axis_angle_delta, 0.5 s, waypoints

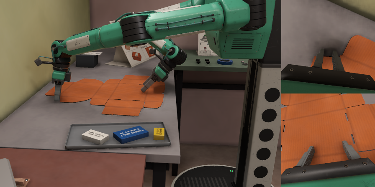R 427 -36 18, 67 -7 -73, -11 -99 -1, 80. L 802 104 14, 18 1 -98, 10 -100 0, 24. Base. Camera 458 1380 465, -1 -95 -32, -100 1 1

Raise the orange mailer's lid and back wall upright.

right position: 0.0 0.0 -1.0; rotation: 0.67 0.70 -0.25 1.7; gripper: 8.0
left position: -0.5 0.1 1.1; rotation: -1.00 -0.05 0.09 15.2; gripper: 2.4
base: 0.0 0.0 0.0
